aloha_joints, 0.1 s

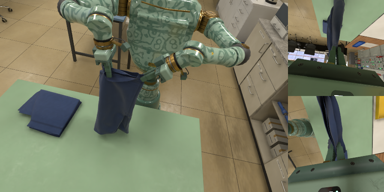R joints 100 38 -81 89 138 -117 2, 501 -173 1268, 6 16 -99, 100 -1 6, 7. L joints 94 25 -79 84 133 -73 164, 502 -32 1283, 2 -72 -70, 100 -2 5, 4. Torso joints 475. Base. Camera 1034 -22 1756, -68 1 -74, -15 98 14
[1.634, 0.428, -1.373, 1.469, 2.321, -1.271, 2.868, 0.04, 1.752, 0.655, -1.409, 1.546, 2.416, -2.037, 0.035, 0.07, 0.475, 0.000, 0.000, 0.000]

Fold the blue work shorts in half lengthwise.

[1.647, 0.405, -1.382, 1.438, 2.279, -1.268, 2.854, 0.00, 1.740, 0.651, -1.392, 1.524, 2.364, -2.025, 0.001, 0.07, 0.475, 0.000, 0.000, 0.000]
